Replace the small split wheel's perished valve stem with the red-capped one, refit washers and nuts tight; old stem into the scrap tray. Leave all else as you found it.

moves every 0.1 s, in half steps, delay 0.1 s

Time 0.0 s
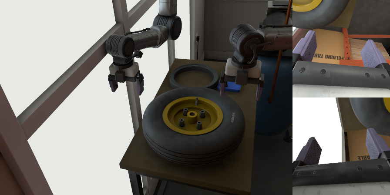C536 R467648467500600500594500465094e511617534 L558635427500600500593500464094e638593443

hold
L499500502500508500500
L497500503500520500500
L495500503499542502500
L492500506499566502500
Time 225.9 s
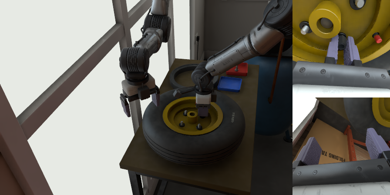C536 R480645435500600500591500541094e500609513 L537683466501600500528500596016e590580442

L497498503
L497498503502500501500
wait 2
L497498503502500501510
L497498503502500501508
hold
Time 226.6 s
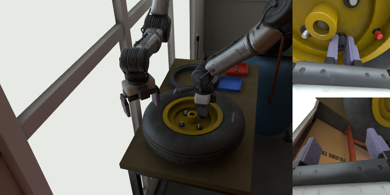C536 R480645435500600500591500541094e500609513 L537683466501600500533500594016e589579442

hold
L501500498500490500500
L501500498500450500500
L504500501500404500500
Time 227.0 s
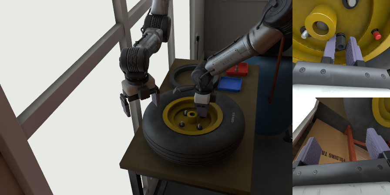C536 R480645435500600500591500541094e500609513 L537683467500600500531500595024e589579442

L506500502500378500500
L503500503500374500500
L499502502500374500500
L499502502500374500500e530534517
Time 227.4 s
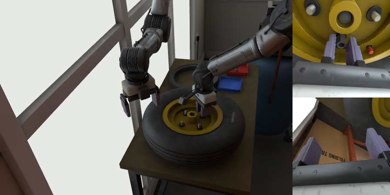C536 R480645435500600500591500541094e500609513 L538683467500600500457500590024e597585443

L499500502500374500500
L497500500500374500500
L497500497500374500500
L498502496500374500500
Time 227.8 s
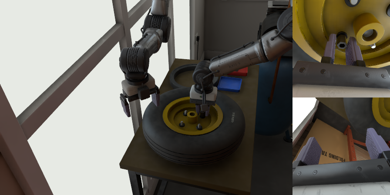C536 R480645435500600500591500541094e500609513 L537683467500600500403500523024e603592448

L501500496500374500500e525530529
L501500498500374500500
L503500500500374500500
L504502501501374498500
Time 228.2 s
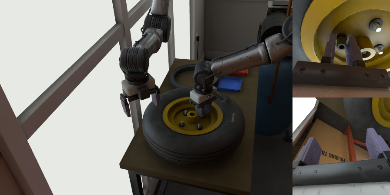C536 R480645435500600500591500541094e500609513 L537683467500600500421500438024e609599454

L504500501500374500500
L502500501500374500500e516530543
L500500503500374500500
L497500503500374500500
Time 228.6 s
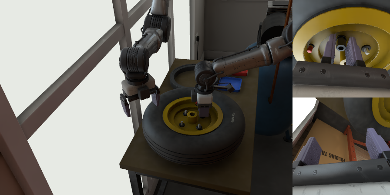C536 R480645435500600500591500541094e500609513 L538683467500600500500500400024e614606463

L497500503500374500500
L497500503500374500500
L497500500498374499500e497520556
L497500500498374499500
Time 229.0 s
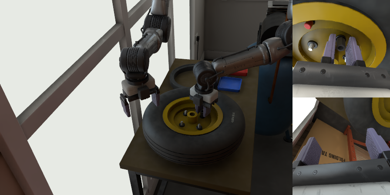C536 R480645435500600500591500541094e500609513 L537683467500600500578501437024e615612475

L497500497500374500500
L500502497500374500500
L500500497500374500500e486512559
L501500498500376500500
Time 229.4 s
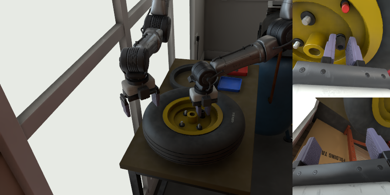C536 R480645435500600500591500541094e500609513 L537683467500600500597500522024e613615487

L501500498498374499500
L500500503498382499476e476500559
L497500503500424500500
L498500499499470502500
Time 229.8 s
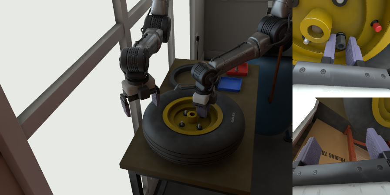C536 R480645435500600500591500541094e500609513 L537683467500600501545499589024e609616500

L500500497
hold
hold
L499500502500510500500
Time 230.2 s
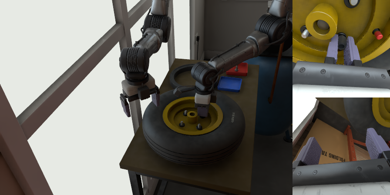C536 R480645435500600500591500541094e500609513 L537683467500600500532500595016e608616501

L499500502500550500500
L499500502500596500500
L499498502500622500500e525498437
L500498503500626500500
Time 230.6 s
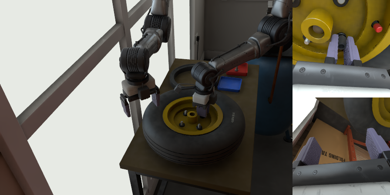C536 R480645435500600500591500541094e500609513 L537683466500600500562500578016e610616497

L500498503500626500500
L500498506500626500500e513486435
L502498504500626500500
L502498504500626500500
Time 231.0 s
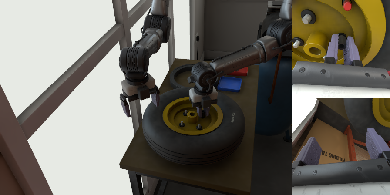C536 R479645435500600500591500541094e500610513 L537683466500600500600500500016e614614483

L503498505500626500500
L505498504500626500500e501476440
L505498504500626500500
L505498504500626500500
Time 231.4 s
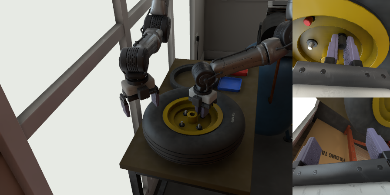C536 R479645435500600500591500541094e500610513 L536683466500600500563500422016e614610471

L506498502500626500500
L506498502500628500500e490468447
L507498501500628500500
L506498500500626500500
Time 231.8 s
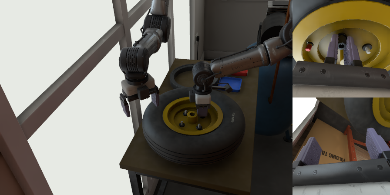C536 R479645435500600500591500541094e500609513 L536684467500600500478500402016e611604461

L506498500500624500500
L504498498500626500500
L504498498500626500500e476462461
L503498497500626500500
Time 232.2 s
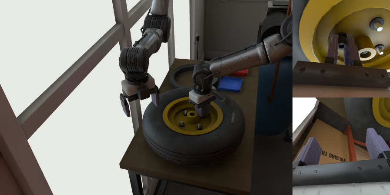C536 R479645435500600500591500541094e500609513 L537684467500600500410500456016e607598453

L503498497500626500500
L503498497500626500500
L500498497500626500500
L500498497500628500500
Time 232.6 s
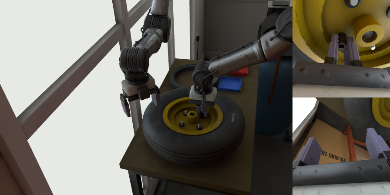C536 R480645435500600500591500541094e500609513 L537684467500600500409500542016e601591447

L498498499500628500500e462462480
L498498499500626500500
L497498500500626500500
L497498500500618500500
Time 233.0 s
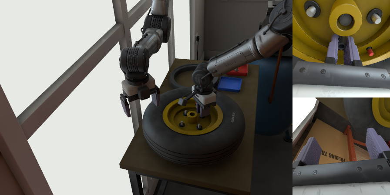C536 R480645435500600500591500541094e500610513 L537684467500600500477500597016e594584443

L496498502500578500500
hold
L497498503
hold
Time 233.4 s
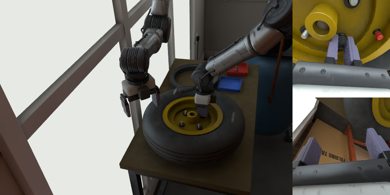C536 R480645435500600500591500541094e500610513 L537684466500600500533500594016e590580442

hold
hold
L497498503500500500510
L497498503500500500508
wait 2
L498500499500490500500
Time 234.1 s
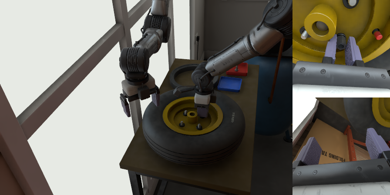C536 R480645435500600500591500541094e500610513 L537684467500600500534500594026e590580442

L501500498500450500500
L504500501500406500500e526520504
L505500504500382500500
L502500504500378500500
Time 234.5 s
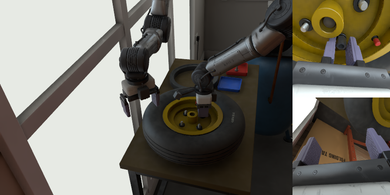C536 R480645435500600500591500541094e500610513 L537684467500600500501500600024e592582442

L500502503500378500500
L499500502500378500500
L497500500500378500500
L497500497500376500500e527530521
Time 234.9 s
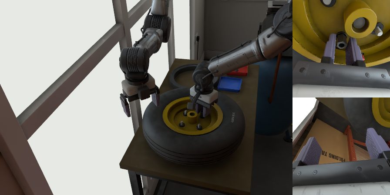C536 R480645435500600500591500541094e500609513 L537683467500600500424500565024e600589445

L500502497500378500500
L498500496500378500500
L501500498500378500500
L501500498500376500500
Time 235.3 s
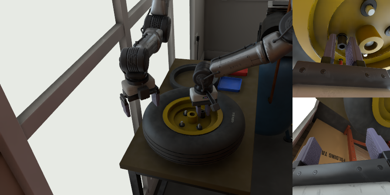C536 R480645435500600500591500541094e500609513 L537684467500600500401500484024e606595450

L501500498500378500500
L503502500500378500500e521528534
L503500500500378500500
L502500501500376500500
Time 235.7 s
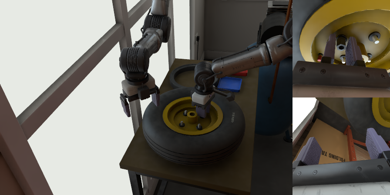C536 R480645435500600500591500541094e500609513 L538684467500600500449500414024e611602457

L502500504500378500500
L500500506500378500500
L497500503500378500500
L497500500500378500500e501522551
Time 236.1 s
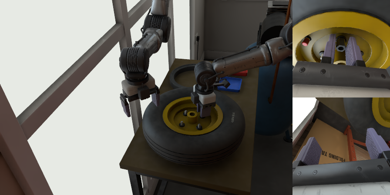C536 R480645435500600500591500541094e500609513 L538683467500600500533500406024e615608467

L497502500500378500500
L498500499500378500500
L498500499500378500500
L498500499500386500476e491514550
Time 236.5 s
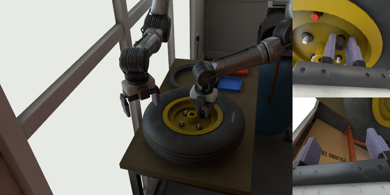C536 R480645435500600500591500541094e500609513 L537684467500600500594500465024e615613479

L498500499500426500500
L500500497498470499500
hold
hold
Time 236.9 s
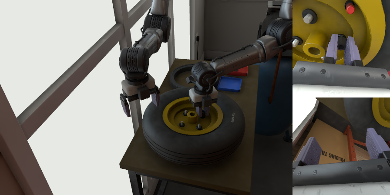C536 R479645435500600500591500541094e500609513 L537683467500600500598500519017e613615486

hold
L503500500500510500500
L503500500500548500500
L503500500500588500500
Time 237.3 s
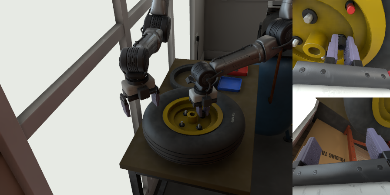C536 R479645435500600500591500541094e500609513 L537683467500600500598500518016e613615486

L503500500500612500500
L503500500500618500500e505482439
L503500500500618500500
L503500500500618500500
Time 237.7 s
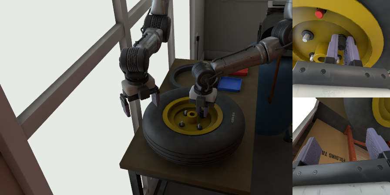C536 R480645435500600500591500541094e500609513 L537684467500600500587500451016e614612476

L501500498500618500500
L500500500500618500500
L502500501500618500500e490470447
L502500501500618500500
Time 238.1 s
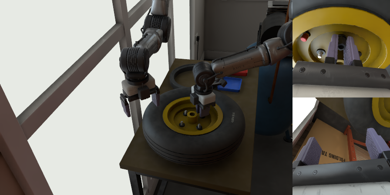C536 R480645435500600500591500541094e500610513 L537684467500600500523500403016e613608466

L502500501500616500500
L502500501500612500500
L502500501500592500500
L502500501500572500500
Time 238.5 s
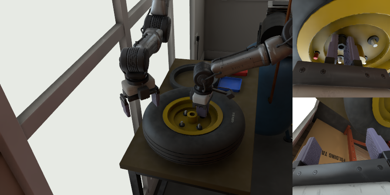C536 R480645435500600500591500541094e500610513 L537684467500600500444500417016e610602457

L502500501500560500500
L502500501502558501500
L502500501502558501500e488480480
L502500501500558500500
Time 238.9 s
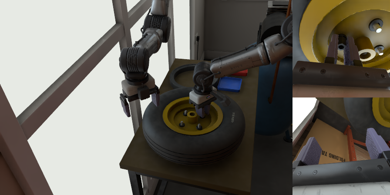C536 R480645435500600500591500541094e500610513 L537684467500600500412500452016e607598453

L502500501500558500500
L502500501500558500500
L502500501500558500500
L502500501500558500500
